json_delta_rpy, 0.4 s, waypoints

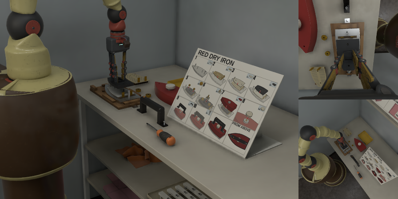R 450 -9 100, 1 0 -100, -99 16 -1, 32. Base. Camera -667 -1412 701, 63 68 -37, 74 -68 1

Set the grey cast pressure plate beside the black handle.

{"arm": {"position": {"x": 2.0, "y": 0.0, "z": 4.1}, "rotation": {"roll": 0.3, "pitch": 0.4, "yaw": 0.0}, "grip": 0.00}, "base": {"forward": -0.1, "left": 0.0, "turn_left": 0.0}}
